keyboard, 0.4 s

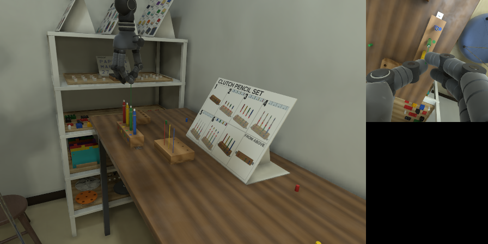R -205 153 954, 2 100 4, -66 5 -75, 0, tips 0 -10 176, 15 5 175, -15 16 178. Base. Camera 412, 2 32 95, 100 -5 0

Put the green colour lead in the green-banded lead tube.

> a1 f43
